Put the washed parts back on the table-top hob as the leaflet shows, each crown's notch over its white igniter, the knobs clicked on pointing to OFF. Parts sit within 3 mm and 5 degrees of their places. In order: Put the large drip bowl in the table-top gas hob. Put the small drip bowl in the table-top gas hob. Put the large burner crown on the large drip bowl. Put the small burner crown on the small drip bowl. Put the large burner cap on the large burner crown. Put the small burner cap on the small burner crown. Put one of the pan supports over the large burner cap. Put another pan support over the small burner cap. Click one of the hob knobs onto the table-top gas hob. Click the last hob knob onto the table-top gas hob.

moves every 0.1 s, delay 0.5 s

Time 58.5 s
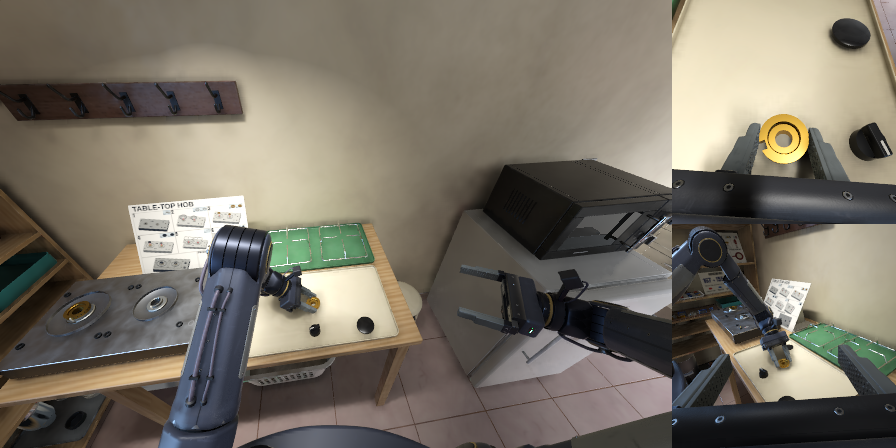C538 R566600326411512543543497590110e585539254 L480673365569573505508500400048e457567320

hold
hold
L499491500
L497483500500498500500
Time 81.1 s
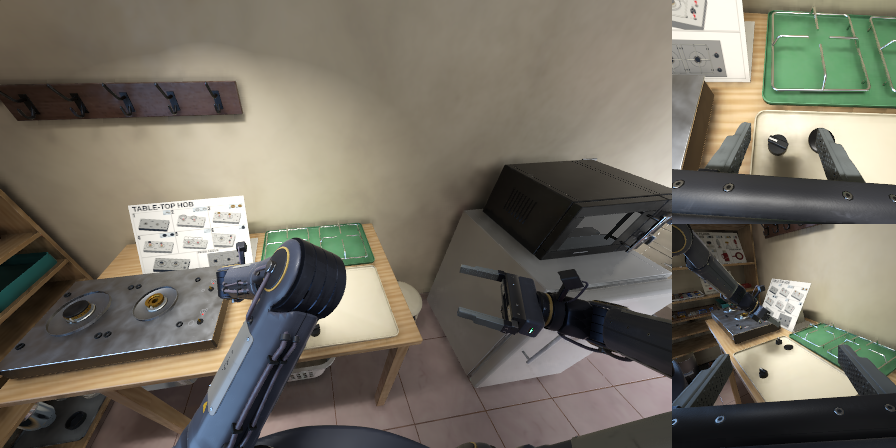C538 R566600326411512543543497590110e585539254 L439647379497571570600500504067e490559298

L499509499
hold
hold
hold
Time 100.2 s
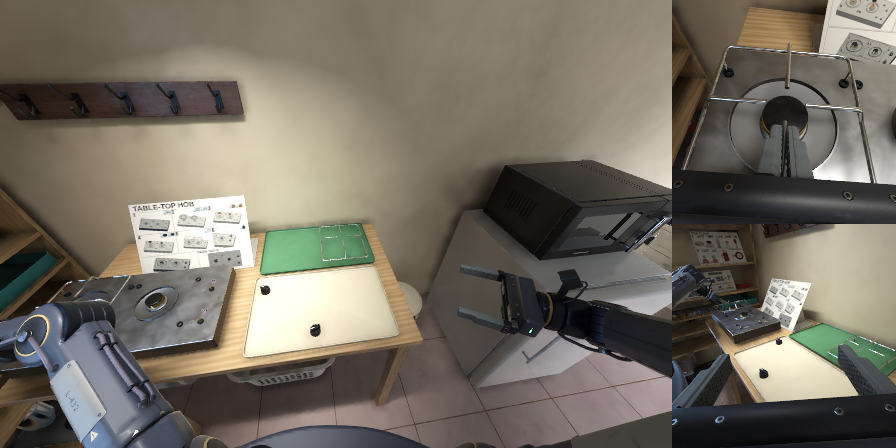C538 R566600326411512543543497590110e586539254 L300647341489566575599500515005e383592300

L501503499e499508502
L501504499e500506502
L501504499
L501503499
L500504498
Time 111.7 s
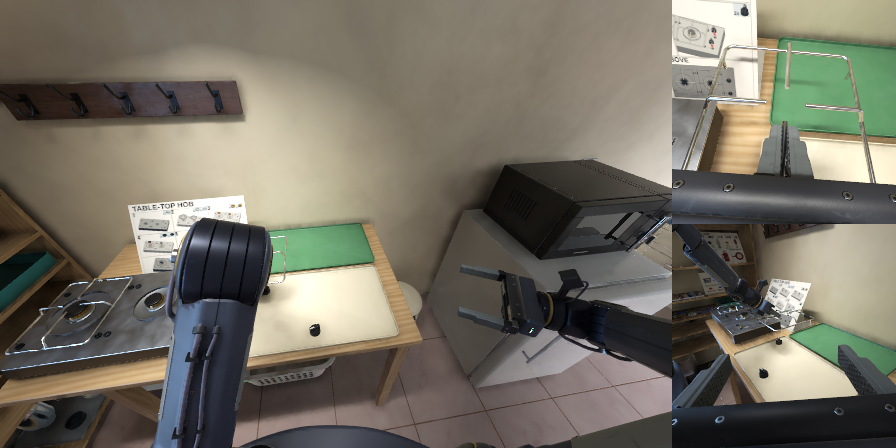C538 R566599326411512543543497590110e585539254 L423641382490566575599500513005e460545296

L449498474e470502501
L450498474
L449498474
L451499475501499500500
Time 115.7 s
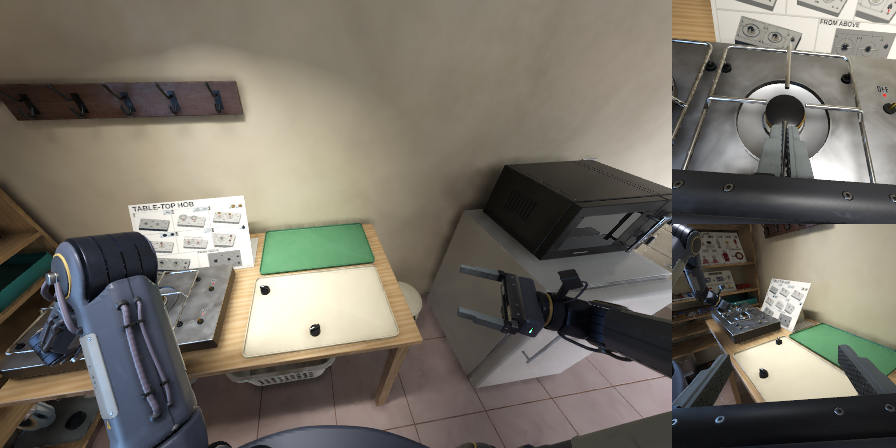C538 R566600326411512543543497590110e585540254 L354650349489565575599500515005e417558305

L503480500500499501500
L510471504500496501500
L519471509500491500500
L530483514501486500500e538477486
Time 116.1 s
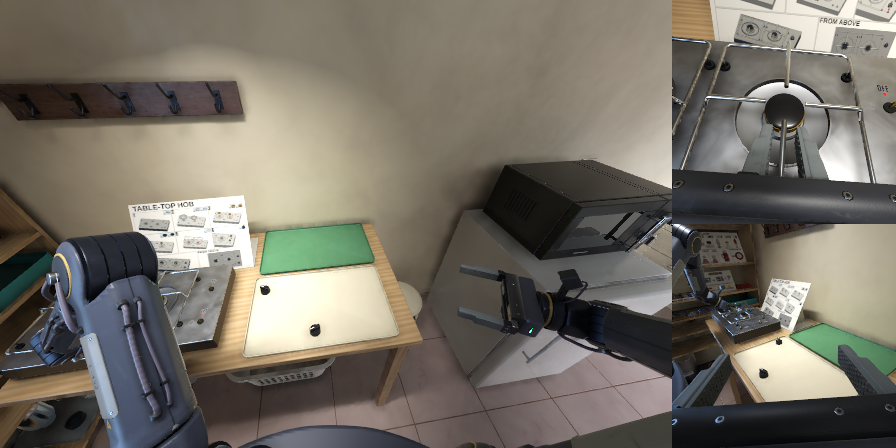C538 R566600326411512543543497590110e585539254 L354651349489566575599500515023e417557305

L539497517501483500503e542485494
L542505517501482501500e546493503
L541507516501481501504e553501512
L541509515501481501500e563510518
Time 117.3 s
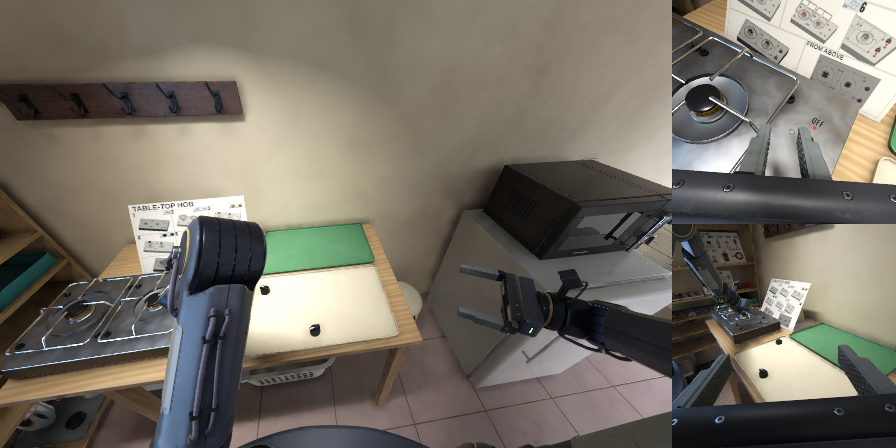C538 R566600326411512543543497590110e585539254 L390644364450564558576500565027e472554304

L542508515498481495500e482500511
L541509514498482495500e483506516
L540511513498483495503e484511520
L535512510499485496500e486514521
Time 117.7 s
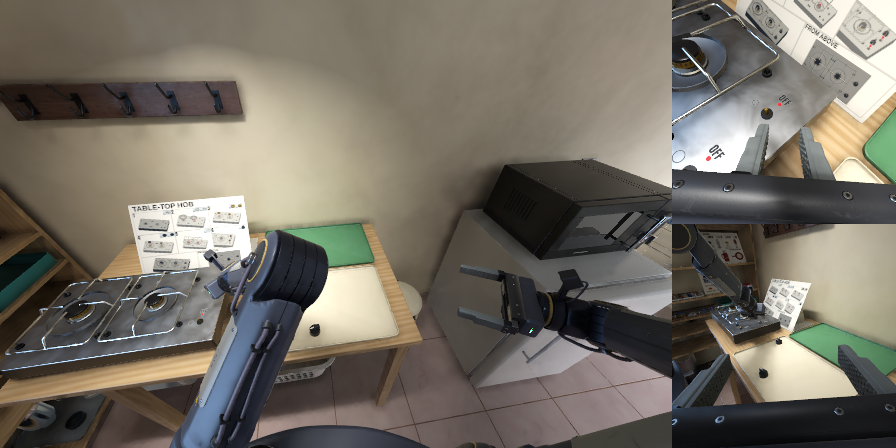C538 R566599326411512543543497590110e585539254 L407648371439568541556500583031e480556302

L525511508499488497500e489514518
L513511504e492512513
L505511501500497499500e495508508
Le498504504
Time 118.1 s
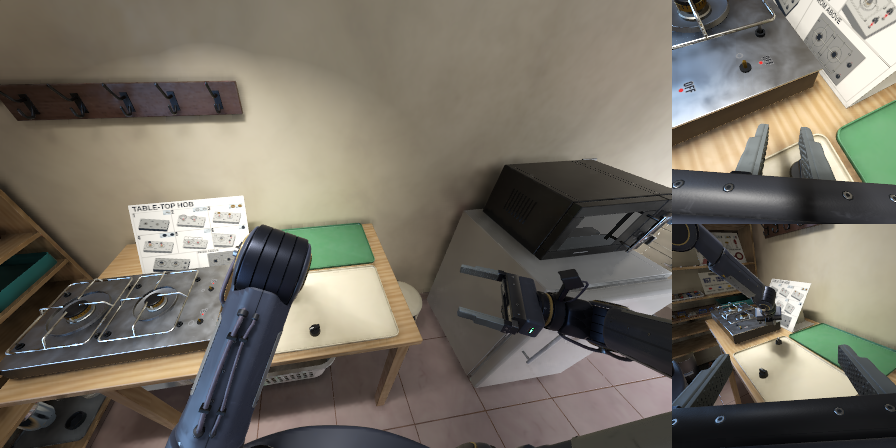C538 R566600326411512543543497590110e585539254 L426652377435573522532500595031e473558308

hold
hold
hold
hold
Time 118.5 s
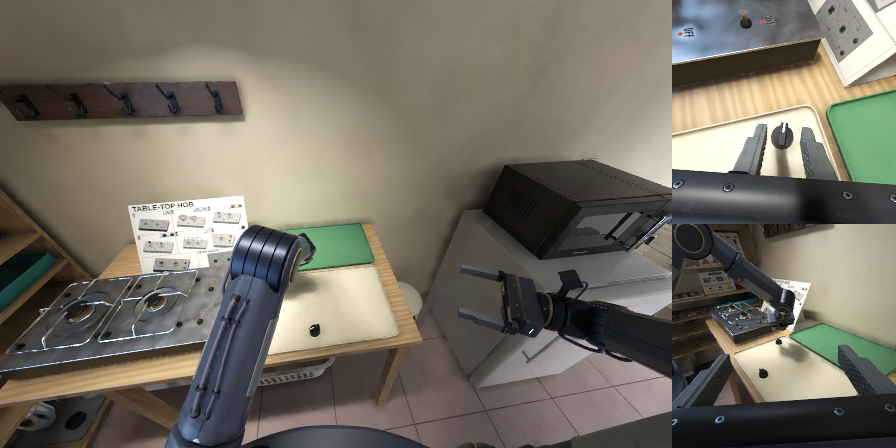C538 R566600326411512543543497590110e585539253 L435657380435575512518500598034e470563314

L498500499
hold
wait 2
L495505500500502499500
L490512501500505499500
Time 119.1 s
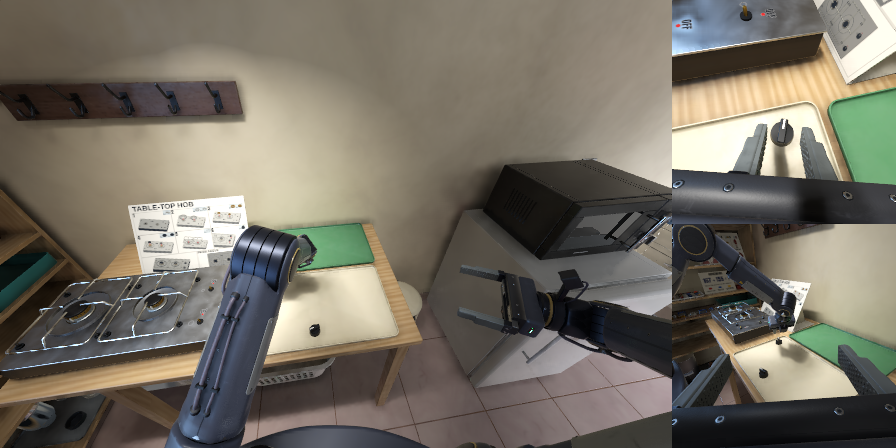C538 R566600326411512543543497590110e585539254 L435658380435575512518500598034e470563314

L486521502500507500500
L487526501500507500500
L491524500
L496517500
L499508500
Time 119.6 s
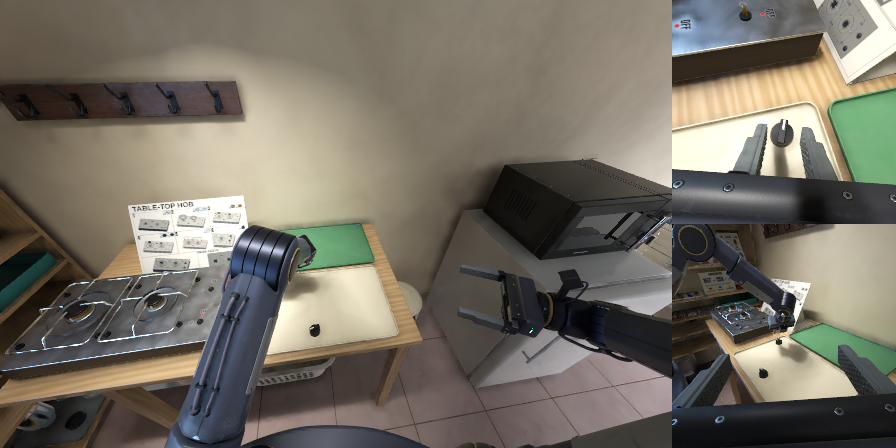C538 R566600326411512543543497590110e585539254 L434660380436576513519500598034e469563315

hold
hold
L500500499500500500466
L500500499
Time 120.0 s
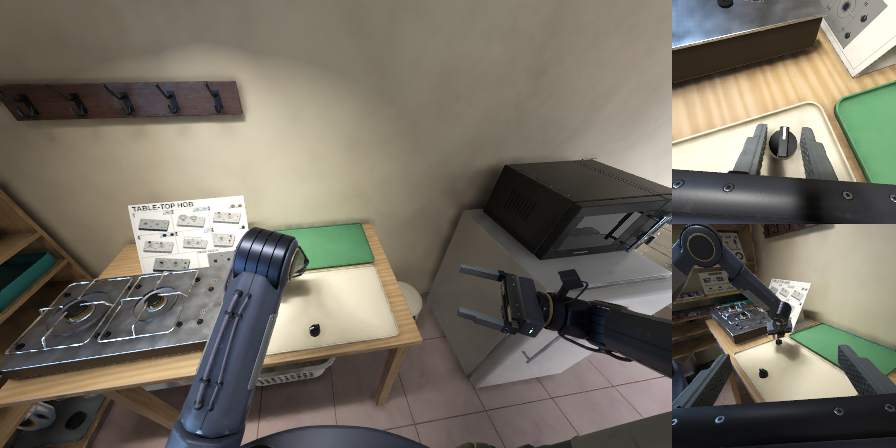C538 R566600326411512543543497590110e585539254 L430670381437576517527500596034e469568318

hold
L499499499
hold
hold
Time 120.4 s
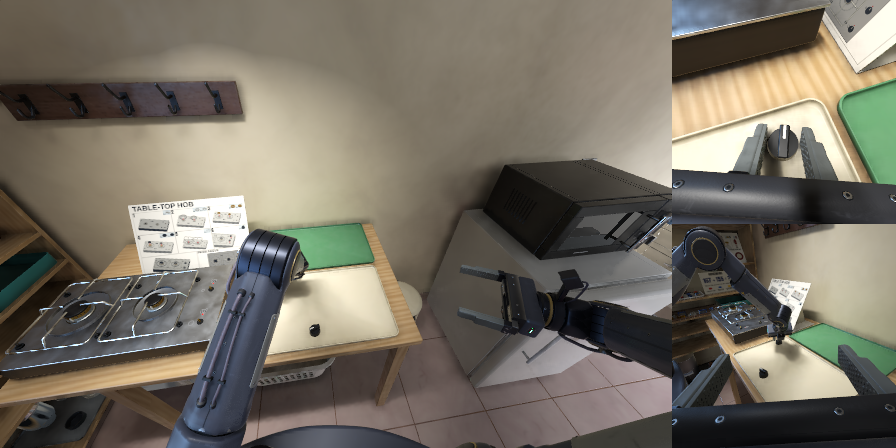C538 R566600326411512543543497590110e585539254 L430671381437576517527500596034e469568319

hold
hold
L499491499
L498482499500501500500
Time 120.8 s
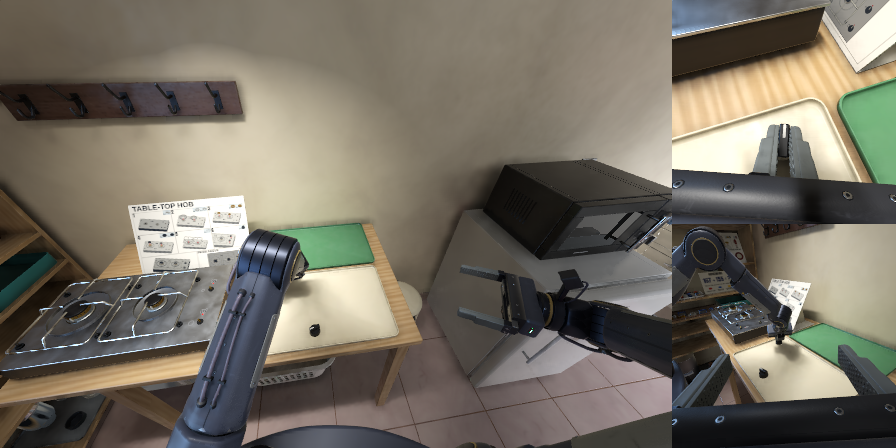C538 R566600326411512543543497590110e585539254 L430671381437576517527500596010e469568319

L494469498500505500500
L486462497500510500500e487470479
L474465496501519500500
L464473494500527500500
L460481492500531500500
L461485492500531500500
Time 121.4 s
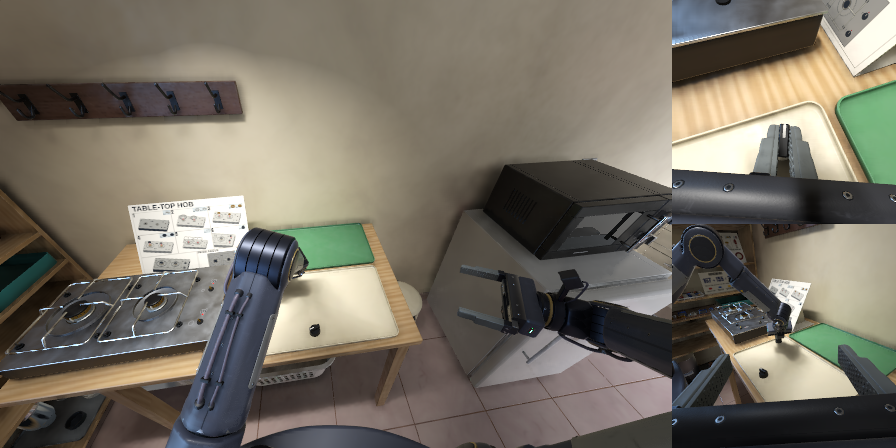C538 R566600326411512543543497590110e585539254 L429666381437576518528500596010e467563315

L461486491500532500500
L461486490500532499500
L462487490500531499500
L464488491500530500500e464495486
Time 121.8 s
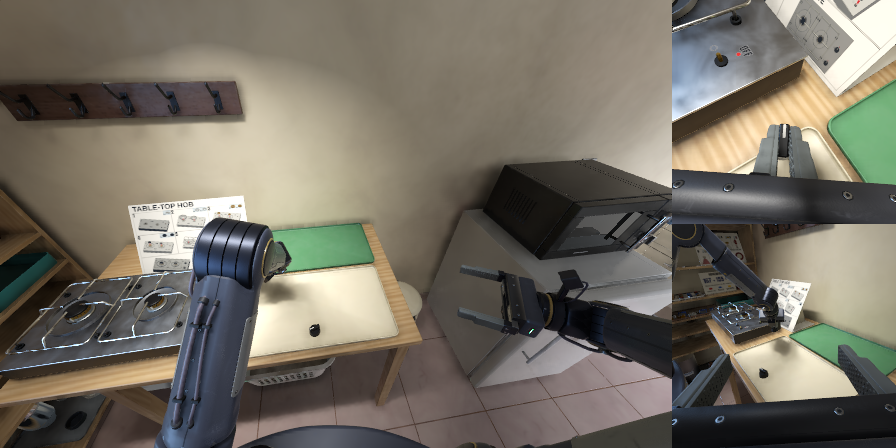C538 R566600326411512543543497590110e585539254 L418653380445576536555500583010e456550305

L469493491500527500500e471500493
L477500492500521499500e476505500
L486506495500512500500e483506504
L494510497500505500500e490506506
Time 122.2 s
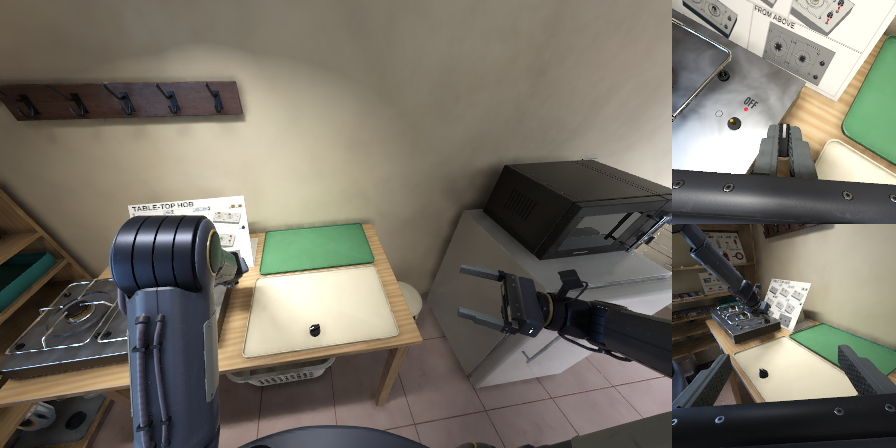C538 R566600326411512543543497590110e585539254 L402648376467576556587500550010e441544296

L499507499e496504505
hold
hold
hold
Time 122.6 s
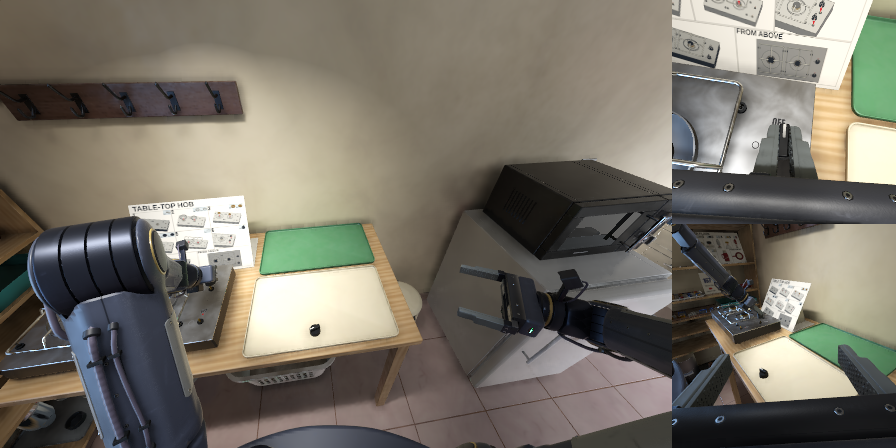C538 R566600326411512543543497590110e585539254 L391646373487576564598500519010e432544295

hold
hold
L501500499
hold
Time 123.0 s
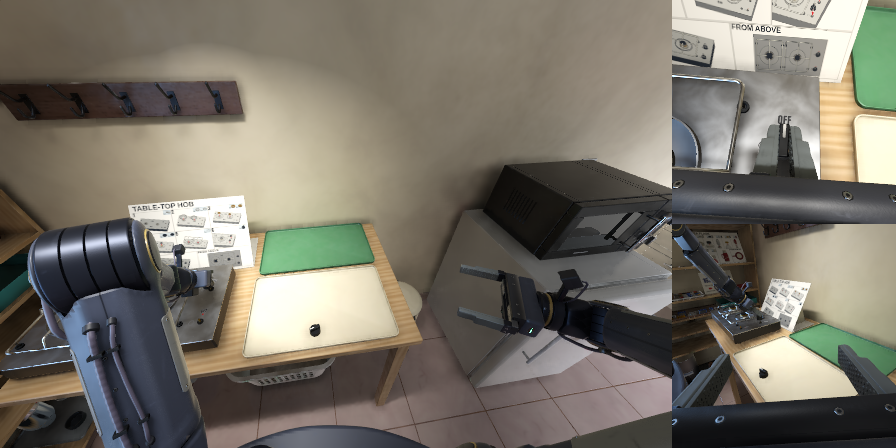C538 R566600326411512543543497590110e585539254 L389649373490576564599500515010e430546296

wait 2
L500500500
L500503500
L500505499500501500500
L500506499
L500505499
L500505499
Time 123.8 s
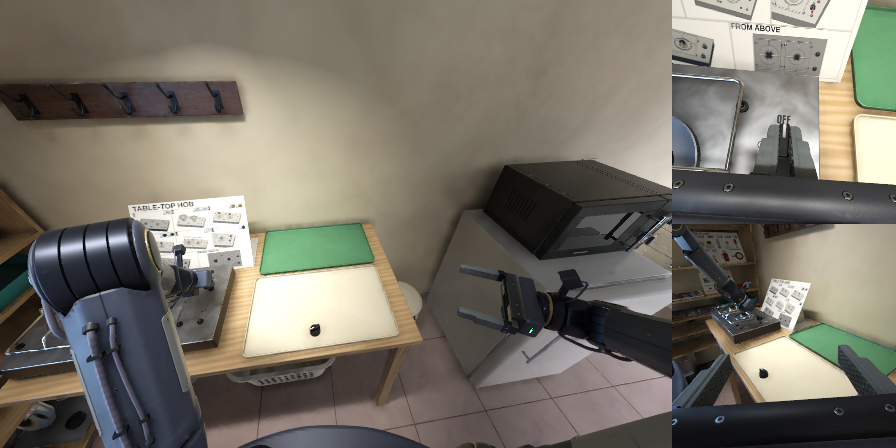C538 R566600326411512543543497590110e585539254 L390649373490576564599500515010e430546296

L500505499
L500505499
L500505499
L500506499
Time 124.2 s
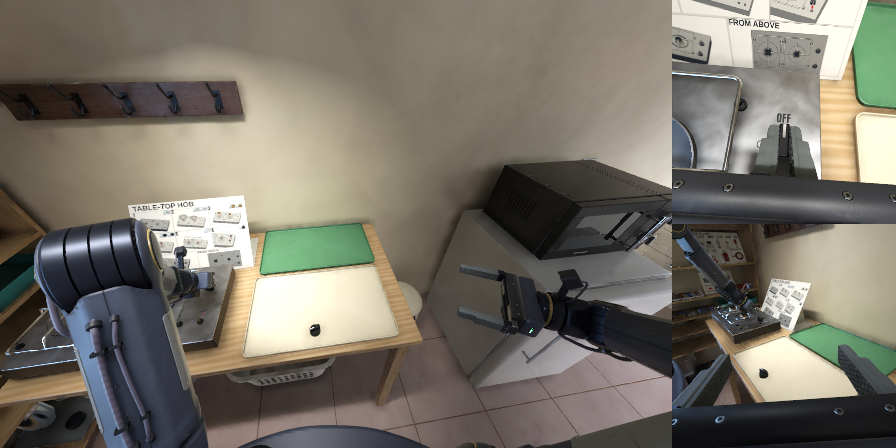C538 R566600326411512543543497590110e585539254 L390651373491576564599500514010e429547298

L500506499
L500509499
L500511499
L500513499
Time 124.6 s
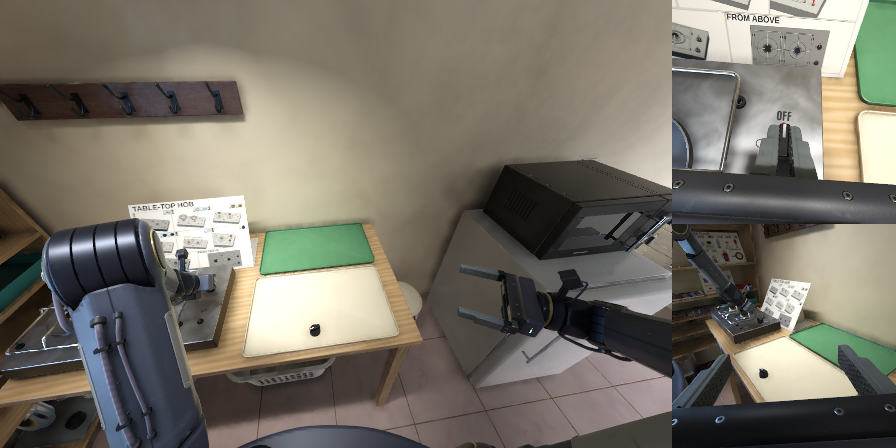C538 R566600326411512543543497590110e585539254 L390653373491576565599500514010e428548299

L500515499
L499501500500500500500
L500500500498500500500
hold
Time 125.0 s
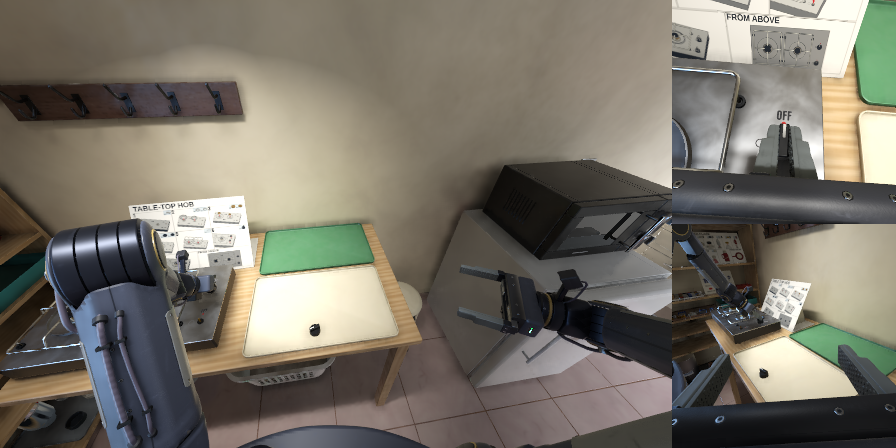C538 R566600326411512543543497590110e585540254 L389654374490575566599500514010e428548300

hold
hold
hold
L500499499
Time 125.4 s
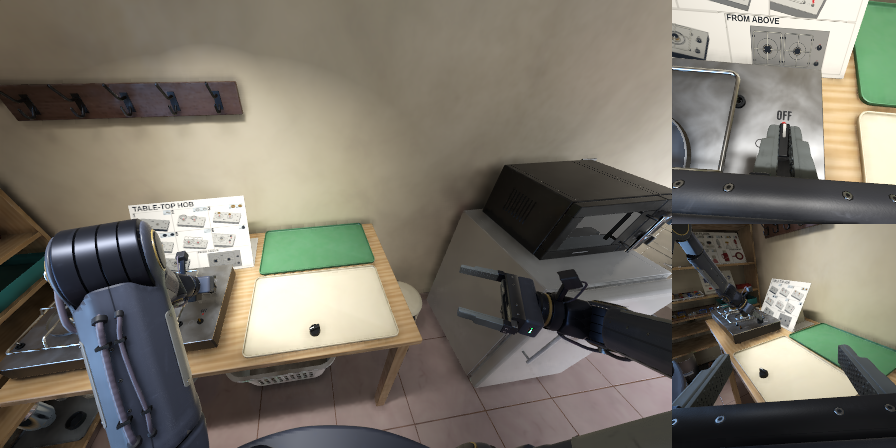C538 R566600326411512543543497590110e585540254 L390654373490575566599500514010e428548299

L500498499
hold
hold
L500499499500500500500
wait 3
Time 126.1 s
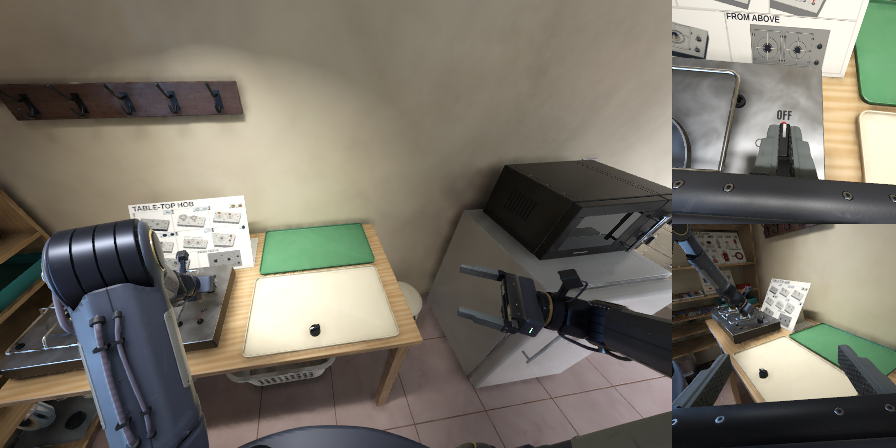C538 R566599326411512543543497590110e585539254 L390654373490575565599500514010e428548299

hold
hold
hold
hold
L500499499500500500518
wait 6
L500494499
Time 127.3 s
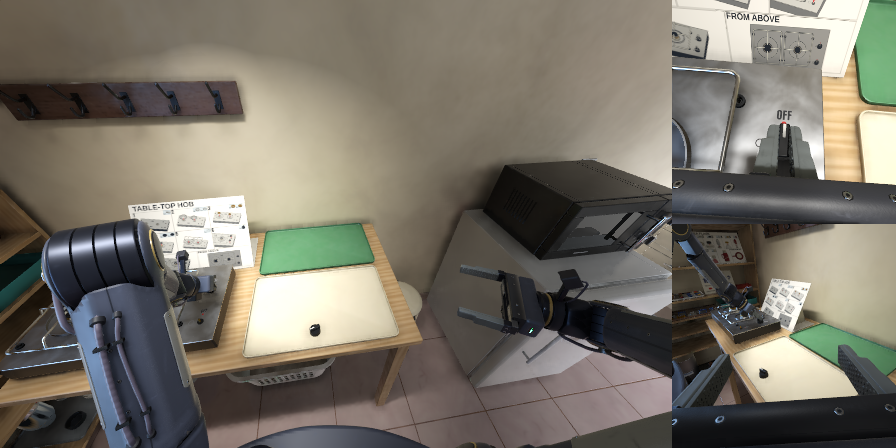C538 R566600326411512543543497590110e585539254 L390654373490575565599500514015e428548299

L501485499499499500500
L509479497500494500500
L522479493501485500500
L529488490501482500500
L528498489500483500500
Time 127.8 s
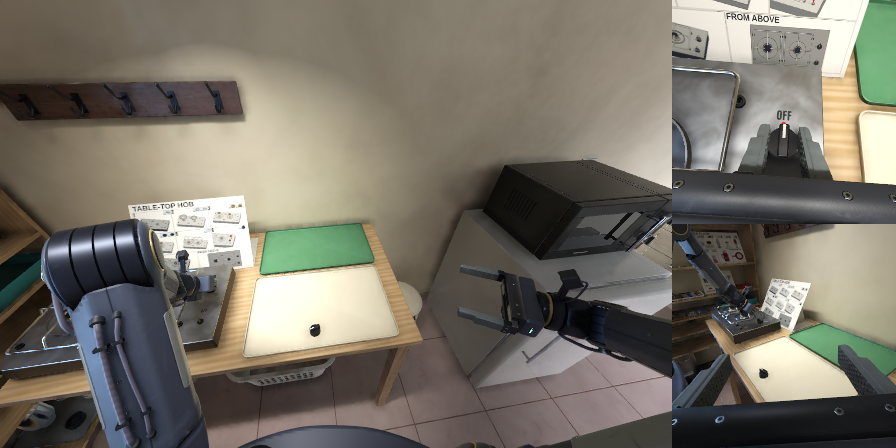C538 R566600326411512543543497590110e585539254 L390654373490575565599500514028e428548299

L524502491500485501500
L521501493501485501500
L524501491502483501503
L534503487502477501500
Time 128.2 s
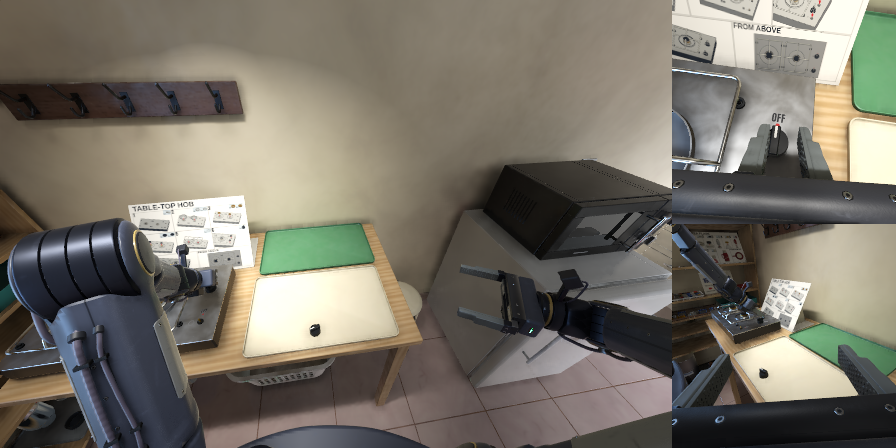C538 R566600326411512543543497590110e585539254 L396646372482575564596500528028e434542291

L544503484502471502500
L549505482501468501500e556514485
L549506481499468499500e519502487
L550506481498468496500e494494495
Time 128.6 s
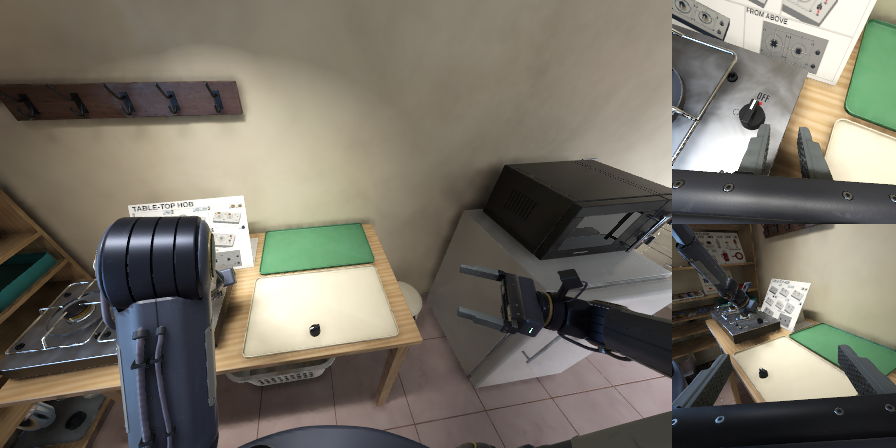C538 R566600326411512543543497590110e585539254 L405647368467574558587500549028e460544295

L551507480496468492500e482493504
L553507480496468488500e475495512
L556507480496468485503e472497516
L557507481498468482500e470498517
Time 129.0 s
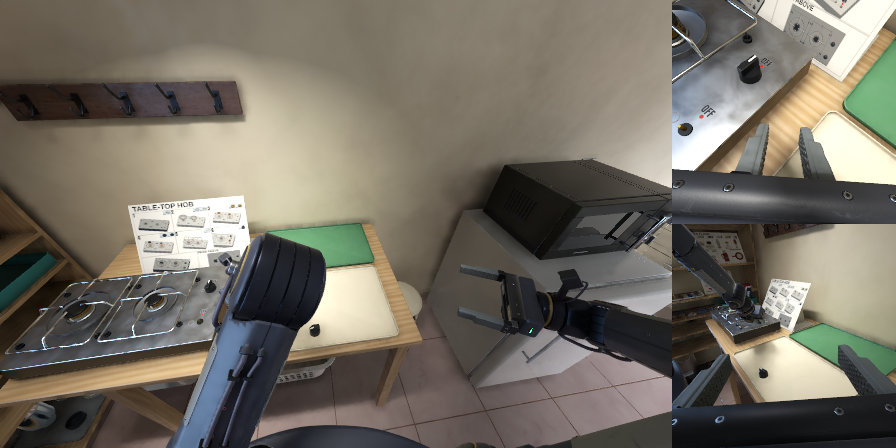C538 R566600326411512543543497590110e585539254 L423648361446573542561500579031e483549290

L557507482500468480500e469499516
L557507483502468479500e468499514
L553507486504470481500e471500511
L544507489505475484500e477501509
